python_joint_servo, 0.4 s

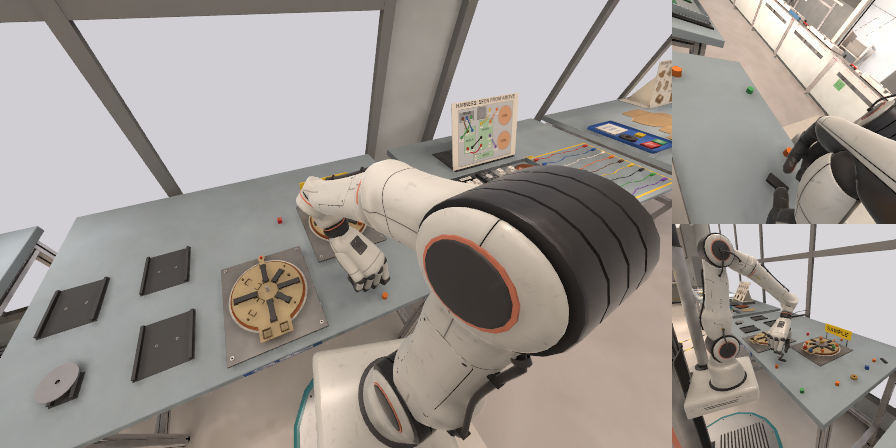R joints -20 -1 128 -49 105 127, 348 19 32, 1 -1 -100, -71 -71 0, 13, tips 24 43 154, 24 90 157, 9 62 106, -14 57 94, -31 56 84. Torso joints 424. Base. Head -8 47. Camera 20 146 631, 68 -10 -73, -14 -99 0
arm.servo_j([-0.342, -0.013, 2.227, -0.849, 1.838, 2.220])
arm.gripper.move(0.013)
arm.move_thumb(0.024, 0.043, 0.154)
arm.move_index(0.024, 0.090, 0.157)
arm.move_middle(0.009, 0.062, 0.106)
arm.move_ring(-0.014, 0.057, 0.094)
arm.move_little(-0.031, 0.056, 0.084)
torso.move(0.424)
base.move(0.000, 0.000, 0.000)
head.move(-0.140, 0.819)

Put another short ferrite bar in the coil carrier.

arm.servo_j([-0.310, 0.002, 2.239, -0.799, 1.842, 2.278])
arm.move_thumb(0.024, 0.042, 0.154)
arm.move_index(0.024, 0.091, 0.157)
arm.move_little(-0.030, 0.056, 0.084)
head.move(-0.138, 0.820)
